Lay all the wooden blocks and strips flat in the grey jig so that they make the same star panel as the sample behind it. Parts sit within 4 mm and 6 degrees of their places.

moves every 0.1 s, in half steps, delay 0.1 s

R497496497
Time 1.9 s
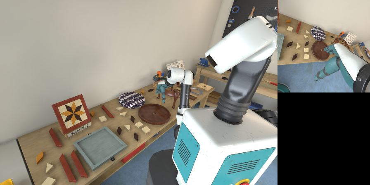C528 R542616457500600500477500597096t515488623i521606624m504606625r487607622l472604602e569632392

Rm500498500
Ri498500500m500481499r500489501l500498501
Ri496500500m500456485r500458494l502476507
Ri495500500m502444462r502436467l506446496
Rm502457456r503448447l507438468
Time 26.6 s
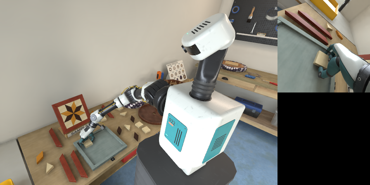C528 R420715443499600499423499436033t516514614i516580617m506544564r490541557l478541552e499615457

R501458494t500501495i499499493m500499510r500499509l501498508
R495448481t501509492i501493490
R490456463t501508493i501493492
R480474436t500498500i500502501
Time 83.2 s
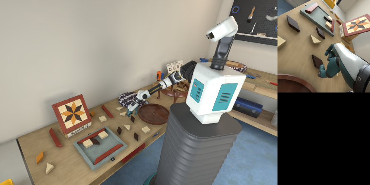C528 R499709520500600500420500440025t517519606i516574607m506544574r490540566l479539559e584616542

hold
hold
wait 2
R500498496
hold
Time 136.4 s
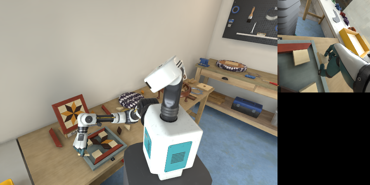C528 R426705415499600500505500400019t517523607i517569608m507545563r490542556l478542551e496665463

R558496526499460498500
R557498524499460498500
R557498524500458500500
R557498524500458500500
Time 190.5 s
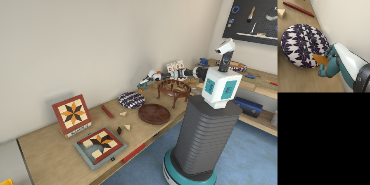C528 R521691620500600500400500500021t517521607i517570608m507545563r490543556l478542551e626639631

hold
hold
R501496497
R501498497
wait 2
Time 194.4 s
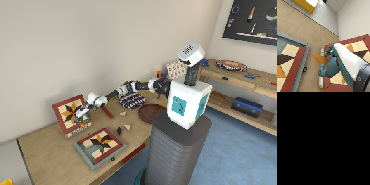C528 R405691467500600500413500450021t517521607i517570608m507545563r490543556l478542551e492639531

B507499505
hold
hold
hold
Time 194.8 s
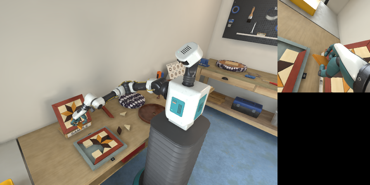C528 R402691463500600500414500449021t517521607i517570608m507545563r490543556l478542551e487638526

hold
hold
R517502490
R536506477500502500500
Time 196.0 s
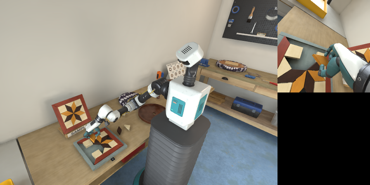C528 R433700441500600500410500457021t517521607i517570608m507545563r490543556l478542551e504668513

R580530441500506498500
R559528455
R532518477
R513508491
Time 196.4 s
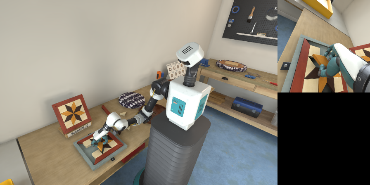C528 R447706430500600500409500460021t517521607i517570608m507545563r490543556l478542551e524685492

hold
hold
hold
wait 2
R502496498
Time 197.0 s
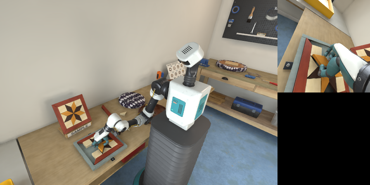C528 R448707430501600500409500459021t517521607i517570608m507545563r490543556l478542551e526686490

hold
R500496498
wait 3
R504502498500502502500
R504506500498502502500
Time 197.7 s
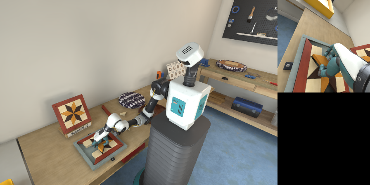C528 R447707430500600500409500459021t517521607i517570608m507545563r490543556l478542551e526686490

R504514500
R502518500
R504520498
R504516496500502500500t500505498i501494498
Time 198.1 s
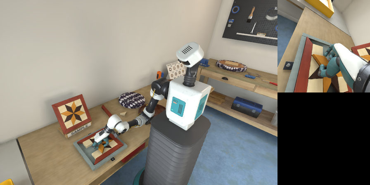C528 R448710430500600499408500460021t517521607i517570608m507545563r490543556l478542551e527686491

R504508496t500502499i500498499
Rt500499500i500501500
R502500498t500496500i500503500
Ri500503500
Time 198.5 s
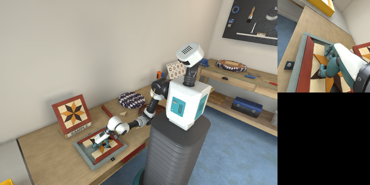C528 R448712430500600499408500461022t517521607i517571608m507545563r490543556l478542551e529686490

Rt500499500i500503500m500499503r500498502l500499502
Rm500499505r500498504l500498504
Ri500502500
R502486500l501500502
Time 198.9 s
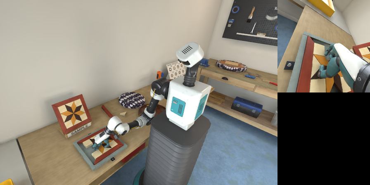C528 R448713430500600499408500461025t517519607i517574608m507544567r490541558l478540553e529686490

R502464500r500500501
R500456498t500502499i500498499m500500506r500499506l501499505
R500466498502500500500t500505499i500495499m500500505r500499505l501499504
R502484498t500500499i500499499m500500505r500499505l500499504
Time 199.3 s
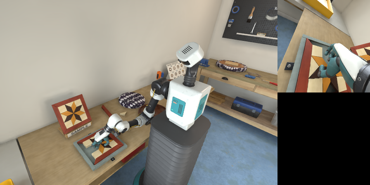C528 R448707430500600499408499461024t517520607i517574607m507544571r490541563l479539557e527686490

R502492500t500502499i500498499m500500501r500500501l500500501
Rt500498500i500499500m500500501r500500501l500500501
Rt499501500i500497500m500500499
Rt500501501i500500501m500500501r500500501
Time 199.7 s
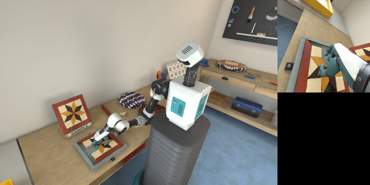C528 R448706430500600500408500461021t517522606i517571607m507544573r490540565l478539559e527686489

Rt500502500i500499500
R502500498i500501500
Ri500501500e504488500
Re510476501
Rt500499501e514464501
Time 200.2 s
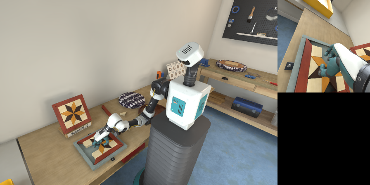C528 R448706430500600500408500461019t517523606i517571607m507544574r490540566l479539559e527686489

Re516462502
Re514460501
Re514460501
R500498500e510462501
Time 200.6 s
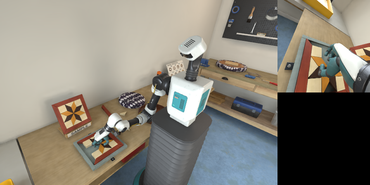C528 R448706430500600500408500461020t517523607i517571607m507544574r490540566l479539559e530679489

Re508466501
R502498498e506474501
Re504484500
hold
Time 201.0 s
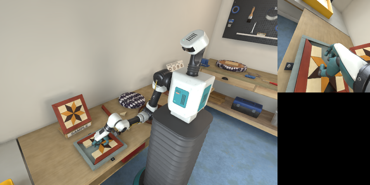C528 R448706430500600500408500461020t517523607i517571607m507544574r490540566l479539559e532672488

hold
hold
hold
hold
R499494508502506500500
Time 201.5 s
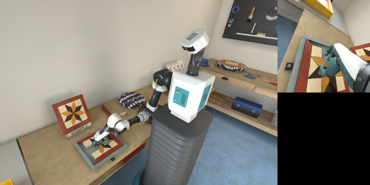C528 R448706430500600500408500461020t517523607i517571607m506544574r490540566l479539559e533672488

R498492518502514500500
R497494534500526500500
R496496544500534500500
R495498554500540500500
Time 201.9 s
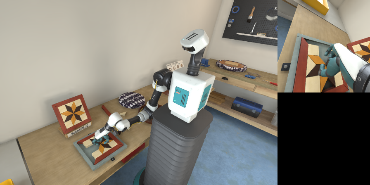C528 R448706434500600500404500472020t517523607i517571607m507544574r490540566l479539559e533671490

R495496556500540500500
R494496558500542500500
R494496558502544500500
R494498558502544500500
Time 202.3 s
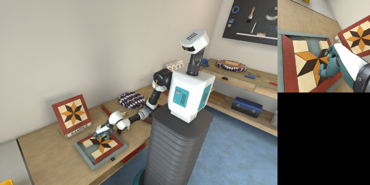C528 R447706446500600500400500500020t517523607i517571607m507544574r490540566l479539559e532670496

R495498556502542500500
R494498558500542500500
R495498556500542500500
R495496556500542500500
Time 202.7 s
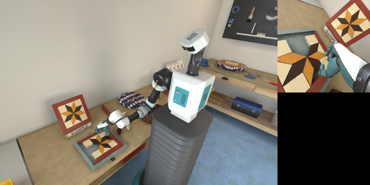C528 R445706457500600500404500529020t517523607i517571607m507544574r490540566l479539559e531668501

R495496556502544500500
R494498558502544500500
R494498558502542500500
R494498558500542498500
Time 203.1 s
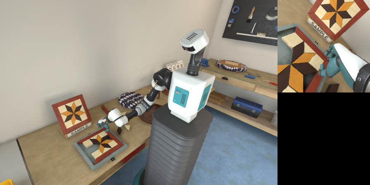C528 R444706469500600500417500555020t517523607i517571607m507544574r490540566l479539559e527666507

R495496556500544498500
R493496556500544500500
R493496556502542500500
R494498558502542500500
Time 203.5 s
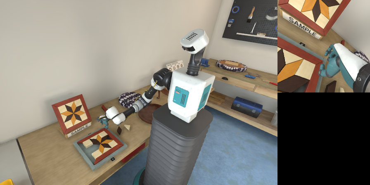C528 R443706480500600499436500577020t517523607i517571607m507544574r490540566l479539559e521661513

R494496558500542498500
R494496558500542500500
R492496558500542500500
R495498554500542500500
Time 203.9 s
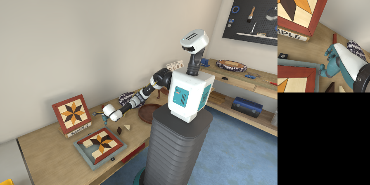C528 R442706492500600500461500592020t517523607i517571607m507544574r490540566l479539559e515655519

R495496556500544498500
R495496556502542498500
R492496558502544498500
R495496556500542500500
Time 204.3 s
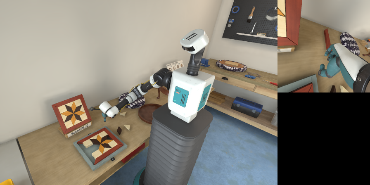C528 R441706503500600500489500599020t517523607i517571607m507544574r490540566l479539559e509647525

R494496558500542500500
R495496556500542500500
R494496558500544500500
R495496556500542500500
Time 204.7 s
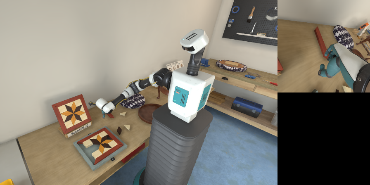C528 R439706515500600500519500598020t517523607i517571607m507544574r490540566l479539559e503638530

R494496558500542500500
R494496558500542498500
R494494558500544500500
R495494556500542500500
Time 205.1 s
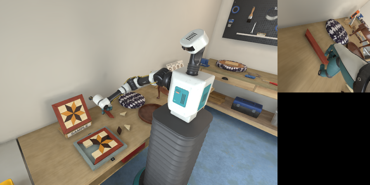C528 R438706527500600499546500589020t517523607i517571607m507544574r490540566l479539559e498631532

R495496556500542500500
R495498556500542500500
R495504556500542500500
R498510546502534500500
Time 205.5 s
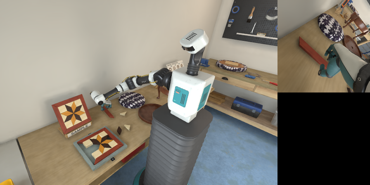C528 R436706538500600499570501571020t517523607i517571607m507544574r490540566l479539559e495629530

R501516532502524500500
R502512516502514500500
hold
hold
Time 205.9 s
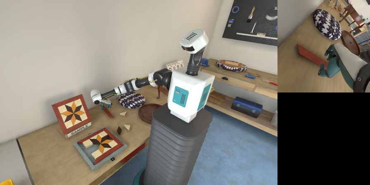C528 R436709544500600499580500560020t517523607i517571607m507544574r490540566l479539559e492634524

hold
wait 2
R504494498
hold
hold
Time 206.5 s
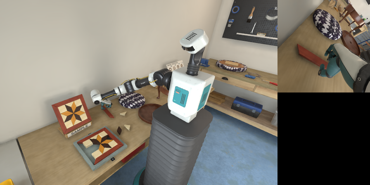C528 R436709544500600500580500560020t517523607i517571607m507544574r490540566l479539559e492634524

hold
R504516498
R504538498
R506544497
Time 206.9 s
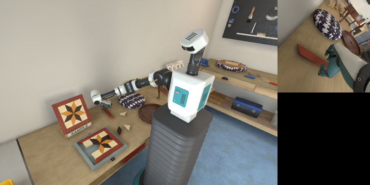C528 R436712544500600500580500560020t517523607i517571607m507544574r490540566l479539559e492634523

R504526496t501505500i501496501
R504510496
R504502496i500495500
R504498498t500498500i500495500
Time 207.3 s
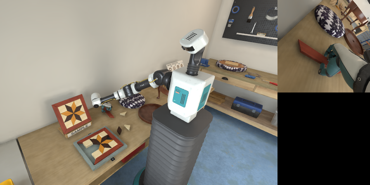C528 R436717544500600500580500560015t517526607i518568608m507544574r490540566l479539559e491640516

Rt500499499i500498499
Rt500502498i501496498m500500497r500500498l500500498
Rt500506498i501496498r500500497l501500497
Rm500500497
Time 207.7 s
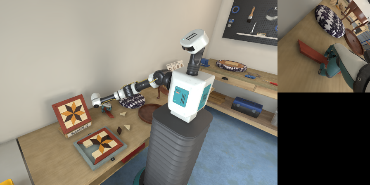C528 R436718544500600500580500560015t517526606i518566607m507544573r490540565l478539558e491640515

R504484498t500506498i501494498m500500497r500500497l501501497
R504464498i501493498m500500497r500500497
R504444496500496500500m500500497l500500498
R507436491500490500500m500500497r500500497l500500498
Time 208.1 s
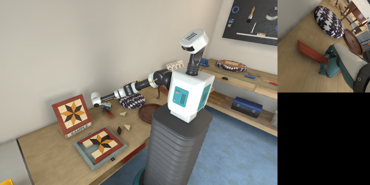C528 R436714544500600500580500560014t517526606i518567608m507544569r490540561l479540555e492639518

R514444477500480500500
R518456464500470500500t500506498m500500497r500501497l500501498
R522472454498464500500
R521484450498460498500m500500497r500501498l500501498
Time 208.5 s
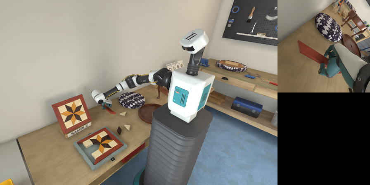C528 R438705539499600500570500571014t517526607i518566608m507544566r490541558l479540553e494627531

R521492448500458498500
R521496448500458500500
R519496450500458500500m500501499r499501499l500501499
R519494452498458500500
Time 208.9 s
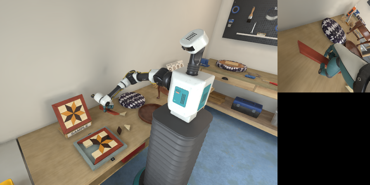C528 R442704529500600500547500588014t517526607i518566608m507544563r490541557l478541551e495619536

R519496450498458500500
R517494449500458500500r500502499
R517496449500458500500
R517496449500458500500
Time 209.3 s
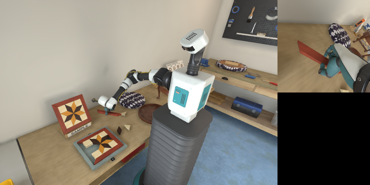C528 R445704520500600500521500598014t517526607i518566608m507545563r490543556l478542551e497619538

R515498451500458500500
R513498449500458500500
R513496449500458500500
R513496449500458500500
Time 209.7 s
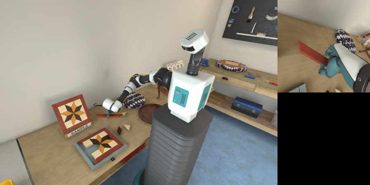C528 R447704510501600500492500600014t517526607i518566608m507545563r490543556l478542550e503628538

R513498449500458500500
R511498451500458502500
R509498449500458502500
R507498448500458502500
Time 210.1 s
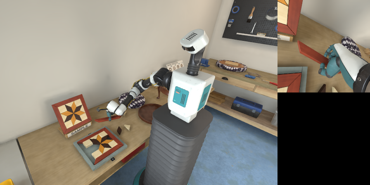C528 R450704501501600500464500593014t517526607i518566608m507545563r490543556l478542550e512639535

R507498446500458500500
R509498449500458500500
R507498448500458500500
R505498450500458500500
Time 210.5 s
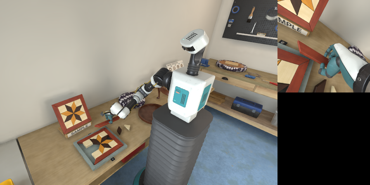C528 R451704491501600500439501579014t517526607i518566608m507545563r490543556l478542550e520648531

R503498448500456502500
R503498448500458502500
R503498446500458500500
R501496448500458500500
